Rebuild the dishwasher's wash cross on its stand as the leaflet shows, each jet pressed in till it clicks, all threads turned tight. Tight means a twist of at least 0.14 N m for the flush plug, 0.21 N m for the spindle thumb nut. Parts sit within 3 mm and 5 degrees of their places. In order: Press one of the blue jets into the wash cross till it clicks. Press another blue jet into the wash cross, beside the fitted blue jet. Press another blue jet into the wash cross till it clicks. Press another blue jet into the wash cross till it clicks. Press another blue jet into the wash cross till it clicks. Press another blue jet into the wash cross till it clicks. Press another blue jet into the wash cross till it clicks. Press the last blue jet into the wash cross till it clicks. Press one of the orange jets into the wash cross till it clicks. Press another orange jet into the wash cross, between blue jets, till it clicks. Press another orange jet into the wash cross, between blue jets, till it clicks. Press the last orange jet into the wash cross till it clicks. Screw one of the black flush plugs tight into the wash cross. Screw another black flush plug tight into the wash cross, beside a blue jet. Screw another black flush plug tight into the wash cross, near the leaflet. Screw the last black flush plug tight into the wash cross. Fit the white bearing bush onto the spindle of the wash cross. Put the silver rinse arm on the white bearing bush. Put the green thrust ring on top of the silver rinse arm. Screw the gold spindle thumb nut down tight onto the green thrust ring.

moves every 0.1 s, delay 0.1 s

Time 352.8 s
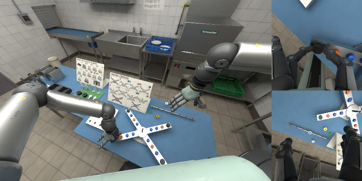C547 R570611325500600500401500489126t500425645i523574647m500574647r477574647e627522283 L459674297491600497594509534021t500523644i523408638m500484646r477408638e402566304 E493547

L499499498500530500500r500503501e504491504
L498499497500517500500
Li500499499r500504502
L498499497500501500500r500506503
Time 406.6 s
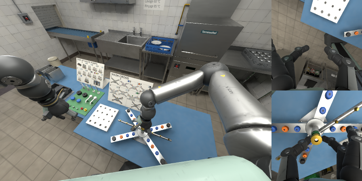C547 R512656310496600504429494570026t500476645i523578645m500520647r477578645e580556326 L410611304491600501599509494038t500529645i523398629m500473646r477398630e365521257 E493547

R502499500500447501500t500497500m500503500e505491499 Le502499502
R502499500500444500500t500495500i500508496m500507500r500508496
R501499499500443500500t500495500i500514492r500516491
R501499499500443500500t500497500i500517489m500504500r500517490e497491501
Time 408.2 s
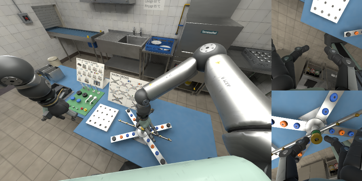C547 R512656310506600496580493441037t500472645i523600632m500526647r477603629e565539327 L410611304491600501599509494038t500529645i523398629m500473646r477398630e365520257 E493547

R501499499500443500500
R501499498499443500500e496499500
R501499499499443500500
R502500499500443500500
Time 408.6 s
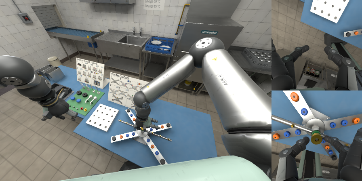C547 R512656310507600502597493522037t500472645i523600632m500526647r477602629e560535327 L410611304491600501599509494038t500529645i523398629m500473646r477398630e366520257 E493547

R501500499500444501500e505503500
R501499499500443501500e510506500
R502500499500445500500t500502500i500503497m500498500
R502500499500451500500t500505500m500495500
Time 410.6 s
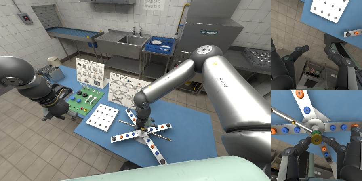C547 R512656310506600501598494516022t500479645i523586641m500519646r477587641e564541328 L410611304491600501599509494038t500529645i523398629m500473646r477398630e365520256 E493547

R501499499500557500500
R501499499500557500500i500499500r500496502e511509499
R501499498500557499500
R501499498501557499500i500498501
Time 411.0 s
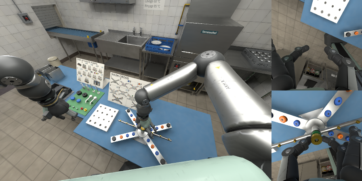C547 R512656310505600496576493436022t500479645i523584643m500519646r477580644e570546327 L410611304491600501599509494038t500529645i523398629m500473646r477398630e365520256 E493547

R501499498501556500500i500497501r500498500
R501499498500557500500
R501499498500557500500e513509498
R500499498500557500500t500515494i500497501
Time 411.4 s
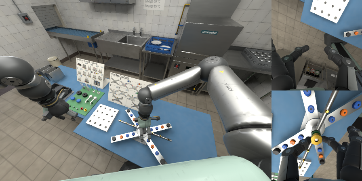C547 R512657310500600493501493400022t500479645i523580644m500518646r477577645e576552326 L410611304491600501599509494038t500529645i523398629m500473646r477398630e365520256 E493547

R500499498500556500500
R500499498500556500500
R500499498500557500500e507509497
R500499498500557500500
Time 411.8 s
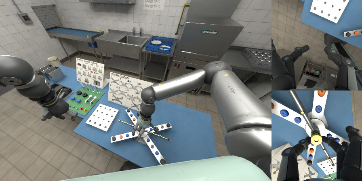C547 R512656310495600496418493443022t500479645i523578645m500518646r477577645e582557325 L410611304491600501599509494038t500529645i523398629m500473646r477398630e365520256 E493547

R500499498501557500500
R500499498501556500500e498499501
R500499499500557500500e493490503
R500499499500556500500
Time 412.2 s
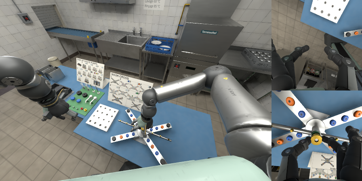C547 R512656310494600502404494526022t500479645i523578645m500518646r477577645e582557325 L410611304491600501599509494038t500529645i523398629m500473646r477398630e365520256 E493547

R500499499500548500500e493502501
R500499499500539500500t500512496m500484494e490491503
R500498499500522500500t500504499m500494498
R500498499501505500500t500499500m500501500
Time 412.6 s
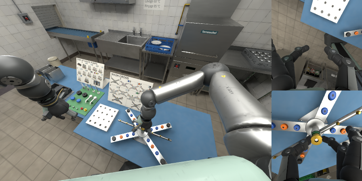C547 R512656310496600505440494580022t500479645i523578645m500518646r477577645e578555326 L410611304491600501599510494038t500529645i523398629m500473646r477398630e365520256 E493547

R500498499500485500500
R501498499500468500500e503494499
R501499499500455501500t500500499m500501500
R501499499500447501500t500498500i500503499m500503500r500503499e505491499
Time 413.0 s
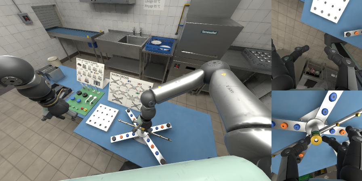C547 R512656310495600504419494558027t500476645i523578645m500521647r477577645e580554326 L410611304491600501599509494038t500529645i523398629m500473646r477398630e365520257 E493547

R502499500500444500500t500495500i500510495m500506500r500510495
R501499500500443500500t500495500i500514492r500514493
R501500499500443500500t500497500i500514492r500514492e496490501
R501500499500443500500t500499500i500512492r500512492
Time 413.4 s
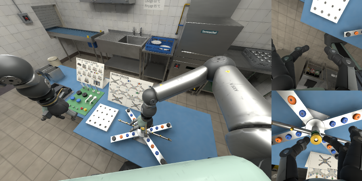C547 R512655310494600499401493488035t500472645i523586641m500525647r477585641e580550326 L410611304491600501599509494038t500529645i523398629m500473646r477398630e365520256 E493547

R501499500500444500500i500510493r500511492
R501499499499443500500i500508494r500509493e489490502
R501499499500444500500
R501500499500444500500i500502498e484489502
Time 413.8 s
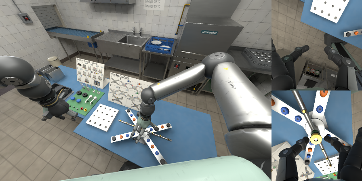C547 R512656310497600494445493417038t500471645i523600631m500527647r477600632e576546326 L410611304491600501599509494038t500529645i523398629m500473646r477398630e365520257 E493547

R501500499500443500500i500501499
R501499499500442500500r500501499e484487502
R501499499499444500500i500503497
R501500499500444500500e481486500
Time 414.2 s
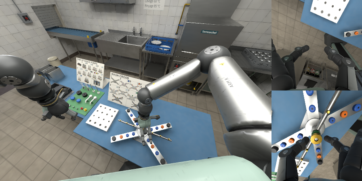C547 R512656310502600494528494404038t500471645i523601631m500527647r477602630e569541327 L410611304491600501599509494038t500529645i523398629m500473646r477398630e365520256 E493547

R502500499500443501500
R501499499500443501500
R501499499500443500500e490497500
R502499499500443500500
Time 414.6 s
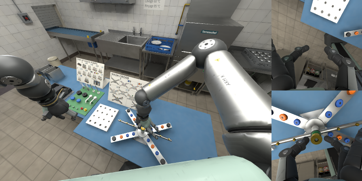C547 R512656310506600498591494459038t500471645i523601631m500527647r477602629e562535327 L410611304491600501599509494038t500529645i523398629m500473646r477398630e366520256 E493547

R502499499499443500500
R501499499500444500500e502503501
R500500499500444500500
R502500499500443500500
